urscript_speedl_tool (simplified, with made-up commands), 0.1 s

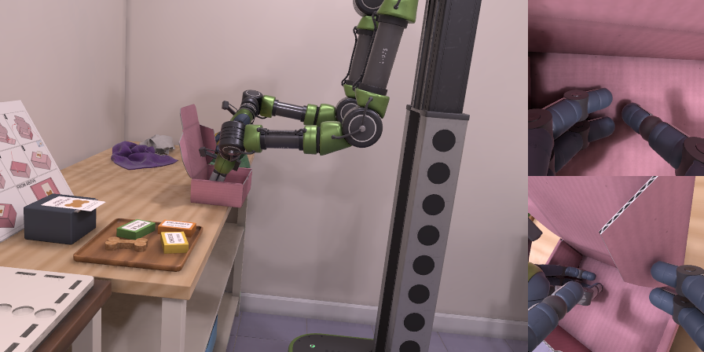R -120 265 1564, -53 67 -53, -42 33 84, 53, tips 0 -35 146, 12 36 147, -12 34 146. L -125 393 1449, -31 91 26, 17 -22 96, 6, tips 0 14 146, 12 -12 147, -12 -8 143. Base. Camera 414, 2 22 97, 100 -8 0

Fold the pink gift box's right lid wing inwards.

right: speedl(in_tool([0.077, -0.001, 0.101, 0.00, 0.00, 0.00]), a=5)
right: rq_move(149)
right: set_thumb([0.000, 0.000, 0.000])
right: set_index([0.000, 0.000, 0.000])
right: set_middle([0.000, 0.000, 0.000])
left: speedl(in_tool([0.000, 0.000, 0.000, 0.00, 0.00, 0.00]), a=5)
left: rq_move(200)
left: set_thumb([0.000, 0.000, 0.000])
left: set_index([0.000, 0.000, 0.000])
left: set_middle([0.000, -0.002, -0.009])
set_base([0.000, 0.000, 0.00])
